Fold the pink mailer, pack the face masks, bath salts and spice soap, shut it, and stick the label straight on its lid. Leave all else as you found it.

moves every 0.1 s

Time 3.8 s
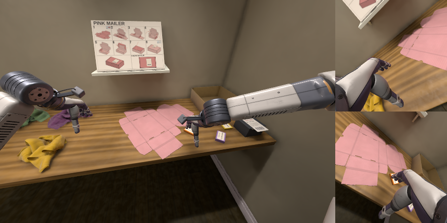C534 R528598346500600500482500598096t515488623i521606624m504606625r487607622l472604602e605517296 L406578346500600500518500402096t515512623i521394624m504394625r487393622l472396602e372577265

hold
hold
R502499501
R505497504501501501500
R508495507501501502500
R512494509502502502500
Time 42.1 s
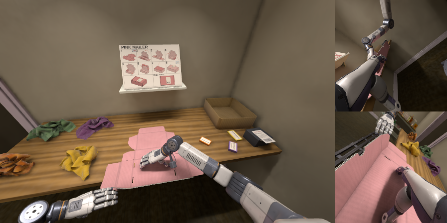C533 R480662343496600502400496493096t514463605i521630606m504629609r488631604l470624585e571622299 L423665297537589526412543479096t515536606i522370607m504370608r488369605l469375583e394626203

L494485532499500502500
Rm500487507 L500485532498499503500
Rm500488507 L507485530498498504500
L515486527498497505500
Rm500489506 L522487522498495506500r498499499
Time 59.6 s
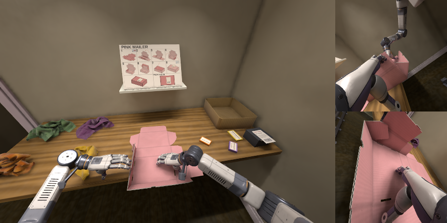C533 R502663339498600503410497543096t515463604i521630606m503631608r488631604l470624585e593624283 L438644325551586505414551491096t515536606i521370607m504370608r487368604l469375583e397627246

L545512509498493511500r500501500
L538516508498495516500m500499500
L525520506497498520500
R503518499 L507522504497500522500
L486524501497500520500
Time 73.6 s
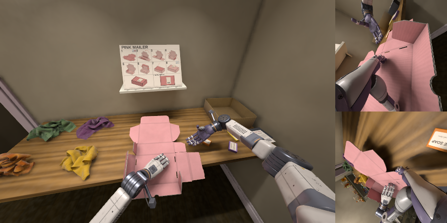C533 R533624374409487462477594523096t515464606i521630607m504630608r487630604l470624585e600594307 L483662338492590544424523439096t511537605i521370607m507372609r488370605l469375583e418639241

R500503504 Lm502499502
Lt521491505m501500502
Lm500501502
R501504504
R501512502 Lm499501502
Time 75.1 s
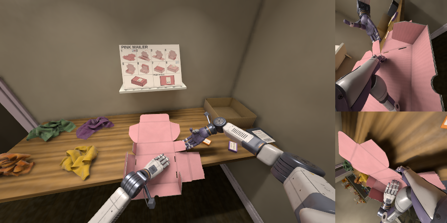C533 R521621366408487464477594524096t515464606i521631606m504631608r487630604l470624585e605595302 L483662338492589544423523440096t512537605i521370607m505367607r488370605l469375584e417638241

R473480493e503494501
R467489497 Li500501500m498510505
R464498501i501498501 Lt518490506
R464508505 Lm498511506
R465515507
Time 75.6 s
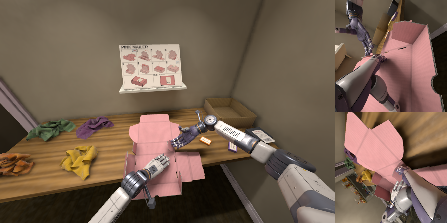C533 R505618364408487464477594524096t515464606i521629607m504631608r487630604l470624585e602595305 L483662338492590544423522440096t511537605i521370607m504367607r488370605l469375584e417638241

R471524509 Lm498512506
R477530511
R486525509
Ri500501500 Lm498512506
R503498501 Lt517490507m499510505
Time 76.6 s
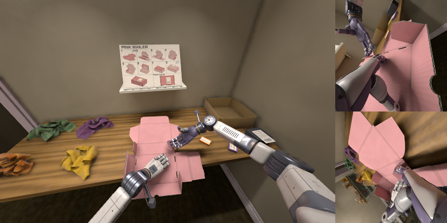C533 R507617364408487464477594524096t515464606i522630608m504632608r487630604l470624585e601596305 L483662338492590543423522440096t511537605i521371607m503370608r488370605l469375584e417639242

R529498505 Lt517489507
R529503507
R520505506 Lm500508505
R509504505 Lt516489507
R501503504
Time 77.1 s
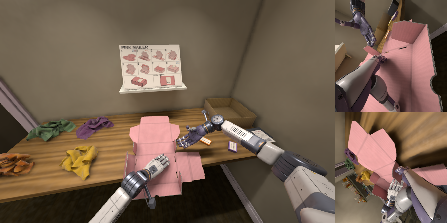C533 R516617364408487464477594524096t515464606i522630608m504631608r487630604l470624585e606594303 L483662338492590544424522440096t511537605i521371607m503370608r488370605l469375584e417639241

hold
Lm501508505
hold
R501502504 Lm501508504
R510499505504499500500 L500520503495498497500m501507504
R521496507511498501500 L500520503491498496500
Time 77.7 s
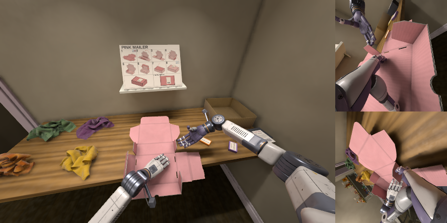C533 R519616365408488463477593528096t515464606i522630608m504631608r487630604l470624585e606593302 L483662338492591541424521439096t511537605i521371607m504370608r488370605l469375584e418639242

R518504508520497501500 L500520503489498496500
R504517507526495501500 L500519503489498496500
R494526505530494501500 L501519502488499495500
R491528505530494501500 L501519502488499495500
R491527504530495502500 L501519502489499496500
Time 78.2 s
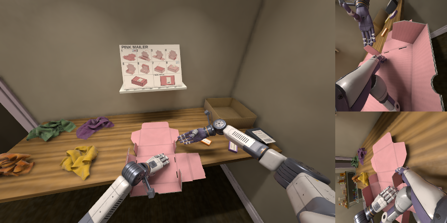C533 R520625366412507453470569565096t515464606i522630608m504631608r487630604l470624585e607598298 L483663337495597524424512436096t512537605i521371607m504370608r488370605l470375584e417636249

R492526504530495502500e495516493 L502520501489498496500m500506505
R492527503530494501500e494517493 L502520501488498496500
R492527504530494501500e492519493 L502520501488499495500t514488508
R491528503530494501500e489522491 L502520500489499495500
R492527503530495501500e488522490 L501520500489498497500t511488507
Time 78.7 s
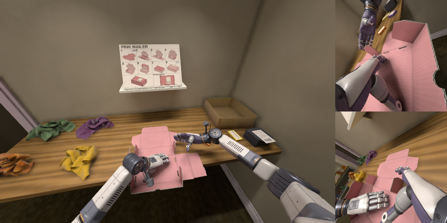C533 R515639366416530454460525588096t515464606i522630608m504631608r487630604l470624585e603607294 L484663338499600506424503435096t518538605i521371607m505371609r488370605l470375584e418634256

R494519502521497501500 L500520498491498498500m500505504
Lt506489507
Lt505490506m499507505
Lt504491506
Lt503491505
Lt502492505m498508506
Lt500492505
R500501502 Lt499493505m498509506
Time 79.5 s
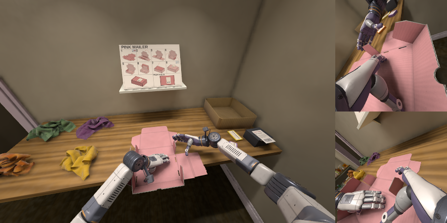C533 R514642366417535457459513590096t515464606i522630608m504631608r487630604l470624585e600612293 L484663338501600502424502435096t520535606i521371607m504368607r488370605l470375584e419633258

L499520498498499500500t498493505
Lt498493504
hold
Lt498493505m500509506
Lt498493504
R493505503500498500500 Lt498494504
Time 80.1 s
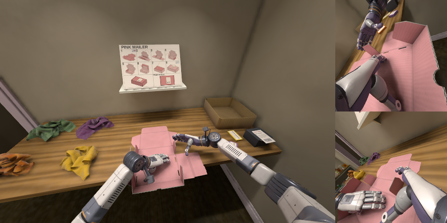C533 R514642366417535457459513590096t515464606i522630608m504631608r487630604l470624585e600611293 L485663338501600502425502434096t517536605i521371607m503369608r488370605l470375584e419634258

R477513504500496500500
R469517501500495500500 Lt498494504
R480513492 Lt498494504
R496504483503499500500 Lm500509506
R504497479508500501500 Lt497494504m500509506
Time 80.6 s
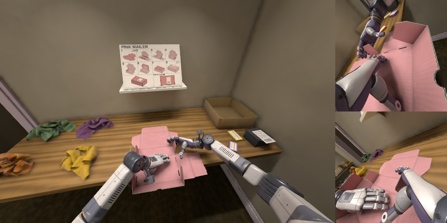C533 R506646362419536453454511588096t515464606i522630608m504631608r487630604l470624585e596615293 L485663337502600502425503434096t516537605i521371607m504369608r488370605l470375584e419634257

R504494479512500502500
R503495478513499502500l500501499
R502497477513499502500r501499501e517503476
R502500475513499503500e515504475
R503504475513500503500r501498503l501498503 Lm496508507
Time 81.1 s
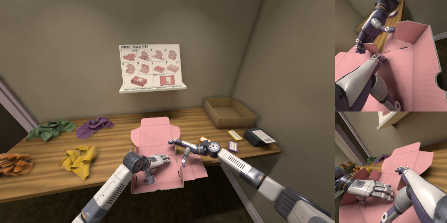C533 R508643351418543463454488588096t515464606i522630608m504631608r487633602l468628580e605616281 L485663337502600502425503434096t515537605i521371607m507370608r488370605l470375584e419634257

R503508475512500502500r501497503l501497504
R502511476512499502500r500495504l501496505 Lt498493505
R502515477511499502500 Lm495508506
R501518479510499502500r499493505l501497504
R501521480509499502500r498493505l501497504 Lm495508505
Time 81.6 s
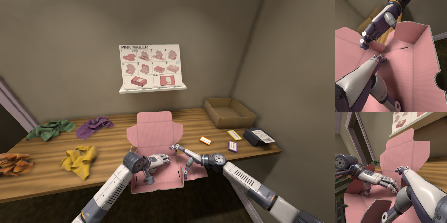C533 R510646340416548474455466582096t515464606i522630608m504631608r491634602l469626582e607622267 L485663337502600503425504434096t514537605i521371607m505370609r488370605l470375584e419634257

R500521484508500503500r497493506l501497504 Lm495508505
R498518491506503504500r496493506 Lm495508505
R495515498504504504500l501497504
R494513502503505505500r495494504
R495512503502504504500r494495503 Lt500493505m495508505
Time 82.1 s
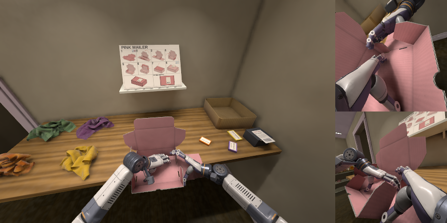C533 R509651336412546486462450578096t515464606i522630608m505630608r492630605l470625584e600630256 L485663337502600503424503435096t514537605i521371607m504370608r488370605l470375584e419634258

R496510503
R498508503497501501500r493496503
hold
Rr492497503l500499502
Rt500502503i500495504m500496503r493498502l501495506 Lt500493505m496507505
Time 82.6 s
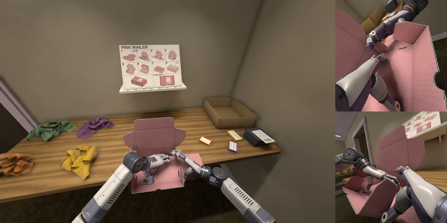C533 R508652336411544490465446577096t515464606i522630608m504630608r491630605l470624584e597632254 L485663337502600503424503435096t514537605i521371607m504370608r488370605l470375584e419634258

R497507502497502502500t500510509i500487510m500488510r496500501l502489512
R495507500498506504500t500511509i500487510r497500500
R496505500496506503500t500506506i500487509m500488509l502489510
R497502502494504502500t501500499i499500500m500501499r497498501l501495504 Lt502493505
R497500503492502501500t502502500i500501498m500503497
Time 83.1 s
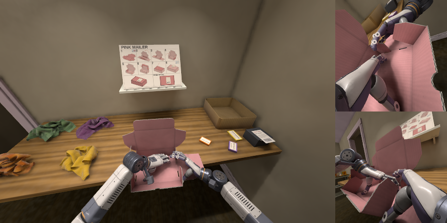C533 R508652335409541496472447580096t512469612i521615619m504617619r491631604l471615594e596633249 L485663338502600503424503435096t512537605i521371607m503370608r488370605l470375584e418634258

R498499503491501500500r497499501 Lt504493505
R499498503491500500500t503508505i500497501m500497501l501495505
R499498504492501500500i500497502e513491508 Lt504493505
R499498504492501500500
R499498504492501500500
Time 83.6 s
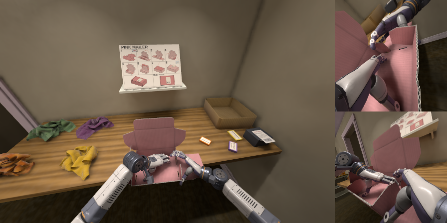C533 R508649335409542492472455585096t510471612i521614618m505617617r491631604l471614595e602629252 L485663338502600503424503435096t513537605i521371607m504370608r488370605l470375584e418634258

R499498505491501501500r496499501 Lt505493506
R499498505491501501500
R500498504492501500500t504504503 Lm497507505
R500498504492501500500r496499501
hold
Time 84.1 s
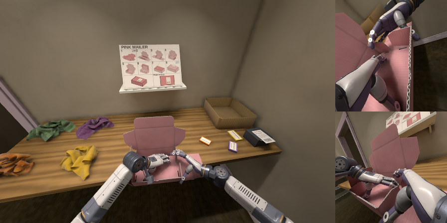C533 R509647336409541488472464589096t512473614i521614619m505617617r491630605l471613596e606625256 L485663338502600503424503435096t514537605i521371607m504370608r488370605l470375584e419634258

R499501504496501500500r496499501 Lt505493506
Rt502504502i500498501m499499501l501496503
hold
Rm500499501r496499501l501496503
Rt502504502i500499501m500499501l501495503 Lt506493506
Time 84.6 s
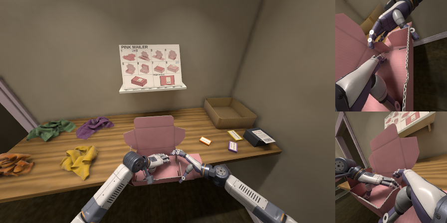C533 R509646336409541488473465590096t513474615i521612619m504616618r491630605l471613596e607624257 L485663338502600503424503435096t514537605i521371607m504370608r488370605l470375584e419633258

R500504503m500499501 L497518499
R500504503497500500500t502504502i500499501m500498501r496499501l501496503 L497514500t506493505m497506504
R501504504t502505502i500498501m500498501l501496503 L497509500
R501504504496501500500t502506503i500497501m500498501r496498501 L497505501
R502504503t502507504i500497502m500498502l501495503 L498501501
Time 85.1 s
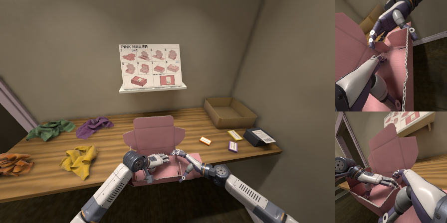C533 R509646336410541488473466590096t513477616i521610621m505614620r493629606l471611598e608624257 L484662337501600501424502435096t516535607i521371607m503369608r488370605l470375584e418633258

R502504502496500500500t502508504i500497502m500498502 L499497501
R501504502496500500500t502509504i500496502m499497502l500495503 L499491501t502498502
Rt502511504i500495502m499496501l500494504 L499482503t499500500m500504502
Rt501510503i500495501m499496501 L499479504t497504498m502497498
Rt501510503i500496501m500497501 L500487503t496505497m502495497
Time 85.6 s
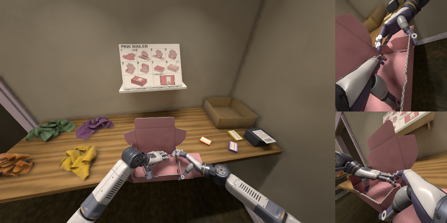C534 R509647336410541487473468591096t515486620i521603624m504609622r494629605l471608600e609623257 L484656337501600500425501434096t518532609i521371607m502375612r488370605l470375584e418632260

R501503501t501512504i500493503m500494503l501494504 Lm502495497
Rt500513503i500493503m500494502l501494504 Lm501497498
Rt500514503i500493503m500494502l502493504 Lt500502498
Rt500515503i500493502m500494502l502493504
Rt501510502i500497501m500497501 Lt501502498
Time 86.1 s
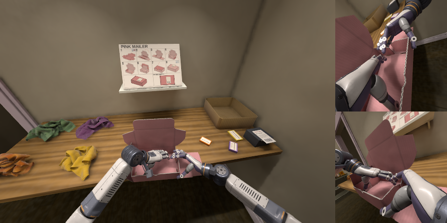C534 R509647336410541487472468591085t515496624i521593628m504600626r494630605l471602603e609623257 L484655338501600500425501434096t513535607i521371607m504370608r488370605l470375584e418631260

Rt501503501i500501499m500499500r494499501 Lt502502498
Rt501498500i500505499m500502500r494499501
Rt500495499i500507498m500503499r494500501 L500493499501502499500t502495506i500509508m500510508r500510508l502509509
Rt500496499l501497502 L498472498503508496500t501489510i500512510m500512510r500512510l502511511e494496503
Rt501497500i500505499m500502500 L496454497505513493500t501489509i500512510m500512510r500512509l502512511
